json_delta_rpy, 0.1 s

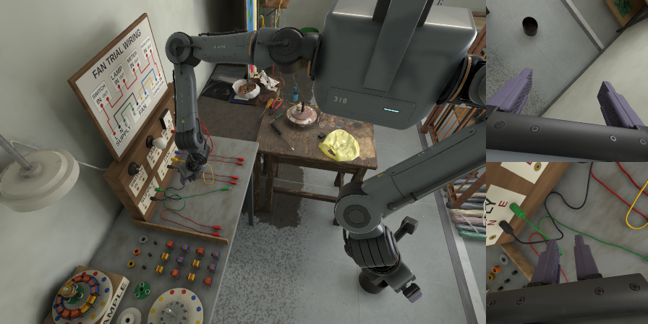R 248 -581 135, 6 -43 -90, -87 42 -25, 24. L 457 153 387, -22 48 -85, 67 71 22, 94. Camera 771 -65 1040, -59 -28 -76, -39 92 -4

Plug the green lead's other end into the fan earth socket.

{"right": {"position": {"x": -6.9, "y": 10.0, "z": -2.3}, "rotation": {"roll": 3.9, "pitch": -1.0, "yaw": -6.8}}}
